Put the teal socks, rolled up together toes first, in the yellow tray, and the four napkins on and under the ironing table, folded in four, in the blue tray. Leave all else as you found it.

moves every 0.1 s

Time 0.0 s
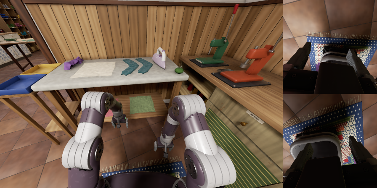C538 R534683324500600500600500499094e536559309 L454673363500600499600500500094e451563319

R500501499
R500500500
R500497500e500495498 L500498499e500496499
R500494500e500491498 L500494499e500492499
R500491499e500488499 L500490499e500488499
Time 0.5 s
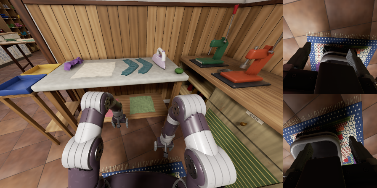C538 R534683325500600500600500499094e536558309 L454673363500600499600500500094e451563319

R500488499e500485499 L500488500e500485500
R500485500e500482499 L500485500e500483500
R500482500e500479499 L500482499e500480499
R500479499e501476497 L500478499e500477498
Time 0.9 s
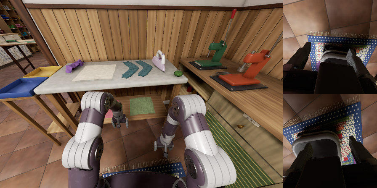C538 R534683325500600500600500499094e536558309 L454673363500600499600500500094e451563319

R500476499e501474495 L500475500e500475497
R500477499e501475496 L500476500e500476497
R500478500e501476497 L500478499e500477498
R500479500e500477498 L500479499e500478499
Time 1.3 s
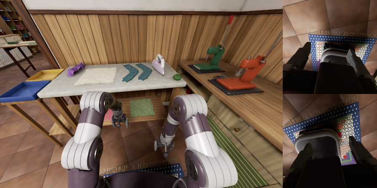C538 R534681325500600500600500499094e536557308 L454671363500600499600500500094e451562319

R500480500e500477498 L500480500e500478499
R500481499e500478498 L500480499e500479499
R500482499e500479499 L500482499e500479499
R500481499e500478499 L500481499e500479500
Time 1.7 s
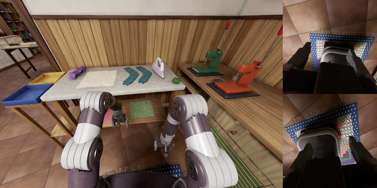C538 R534681325500600500600500499094e536557308 L454671363500600499600500500094e451562318

R500480499e500477498 L500479500e500478499
R500481500e500478498 L500480499e500479499
R500481500e500479499 L500482499e500480499
R500481499e500479499 L500482500e500480500
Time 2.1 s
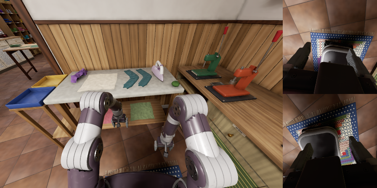C538 R534681325500600500600500499094e536557308 L454671363500600499600500500094e451562318

R500482499e500479499 L500481500e500479500
R500482499e500479499 L500481499e500479500
R500480499e501477498 L500480499e500478499
R500479499e501477498 L500479499e500478499
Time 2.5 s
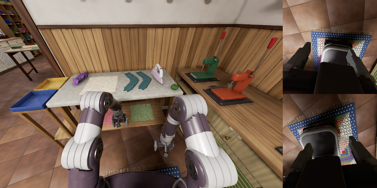C538 R534681324500600500600500499094e536557308 L454671363500600499600500500094e451562318

R500480500e500477499 L500480499e500478499
R500481500e500479499 L500481499e500479500
R500481499e500479499 L500481500e500479500
R500480499e501477498 L500479499e500478499
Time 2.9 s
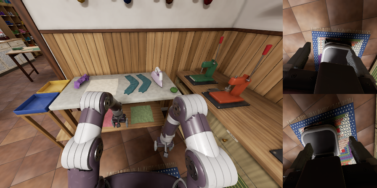C538 R534681324500600500600500499094e536557308 L454672363500600499600500500094e451562319

R500480499e501477498 L500479499e500478499
R500481499e500478499 L501481499e500479499
R500482499e500479499 L501482499e500480500
R500480500e501478498 L500480500e500478499
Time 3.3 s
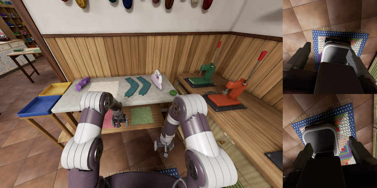C538 R534681324500600500600500499094e536557308 L454672363500600499600500500094e452562319

R500480500e501478498 L500480500e500478499
R500480499e501477498 L500479499e500478499
R500482499e500479499 L500481499e500479499
R500481499e500478499 L500481499e500479499
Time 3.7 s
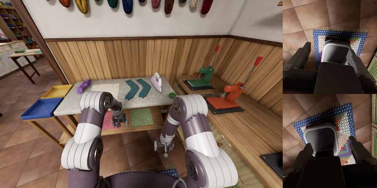C538 R534681325500600500600500499094e536557308 L454671363500600499600500500094e451562318

R500480499e501478498 L500481499e500479499
R500481499e501478498 L500480499e500479499
R501482499e501479499 L500481499e500479499
R501481499e501478498 L500481499e500479499
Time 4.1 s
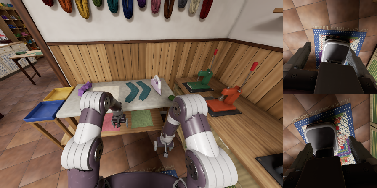C538 R534681324500600500600500499094e536557308 L454671363500600499600500500094e451562318

R500481500e500479499 L500482499e500480500
R500481499e500479499 L500481499e500479499
R500481499e500478498 L500481499e500479499
R500482499e500479499 L500481499e500479499
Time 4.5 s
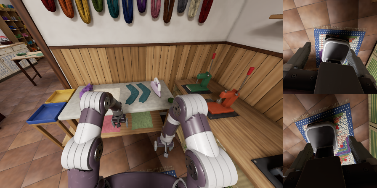C538 R534681324500600500600500499094e536557308 L454671363500600499600500500094e451562318

R500482499e500479499 L500481499e500480500
R500482499e500479499 L500482500e500480500
R500484499e500481501 L500484499e500481501
R500489499e500485503 L500488499e500484502
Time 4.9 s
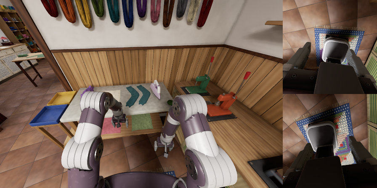C538 R534682324500600500600500499094e536558309 L454672363500600499600500500094e451562319

R500492499e500489501 L500492499e500488501
R500494500e500492499 L500495499e500493499
L500497499e500496498
hold
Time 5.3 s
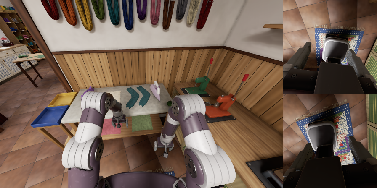C538 R534683325500600500600500499094e536558309 L454673363500600499600500500094e451563319

hold
hold
B502500500
B507499501
B515498503
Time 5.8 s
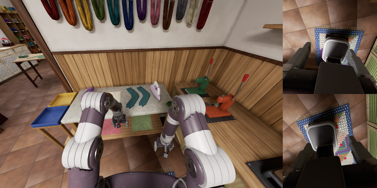C538 R534683325500600501600500499094e536558310 L454673363500600499600500500094e452563320

B524498505
B533497506
B541496508
B548495509
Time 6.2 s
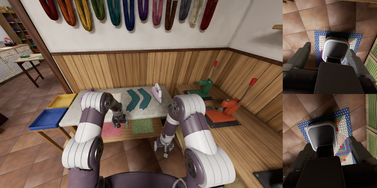C538 R534683325500600501600500499094e536559310 L454673363500600499600500500094e452563320

B554495510
B557495511
B561495511
B564494512
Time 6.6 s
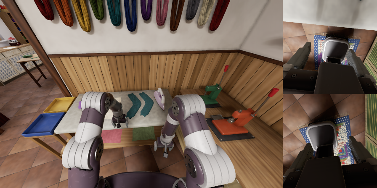C538 R534683325500600500600500499094e536558310 L454673363500600499600500500094e451563320

B565494512
B566495513
B565494512
B561494511
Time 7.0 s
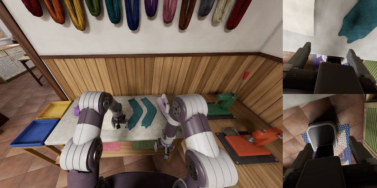C539 R534683319500600500600500499094e535556300 L454673357500600498600500500094e451560309

B557495511
B553495510
B548495509
B542496508
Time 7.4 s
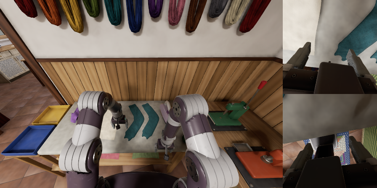C539 R534682319500600500600500499094e536556301 L454673357500600499600500500094e452559310

B534497506
B526497505
B517498503
B508499502
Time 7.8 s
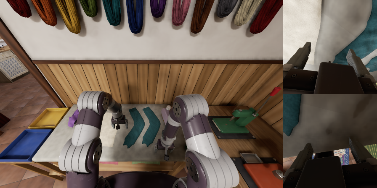C539 R534682318500600500600500499094e536556301 L454672357500600499600500500094e451559310

hold
hold
hold
hold
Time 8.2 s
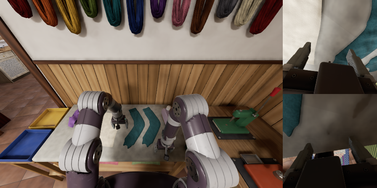C538 R534682319500600500600500499094e536556302 L454672358500600499600500500094e451559311

hold
R500501499
hold
hold
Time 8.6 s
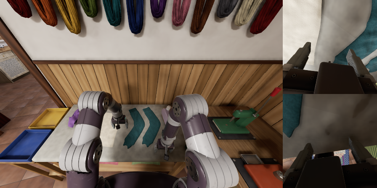C539 R534682319500600500600500499094e536556302 L454672358500600499600500500094e451559311

hold
R496498515502498500497 L509501497501502500497
R491495532503496500494 L518502496502504500494
R490494538504495500500 L523502495502505500500
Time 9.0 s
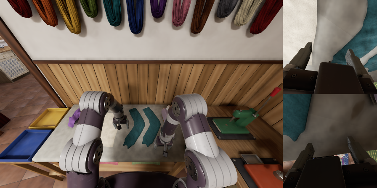C538 R533681326500600502600500502088e535556302 L458673357500600500600500497088e454559311

R490494538504495501497 L523502495502506500497
R490493538504495501500 L522501495502506499500
R490493537504495500496 L521501496501505499496
R490493538505496500500 L522501496501505499500
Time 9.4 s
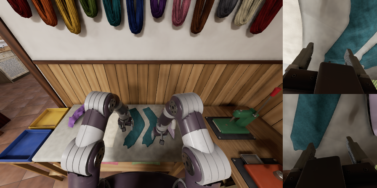C538 R528678343499600507600500510081e534557305 L467673356500600503599500489081e459559309

R490493538505496501497 L522502496502505500497
R490494537504495501500 L522502496502505500500
R490493538504495500497 L522501495502505499497
R490493538505495500500 L522501495502505499500
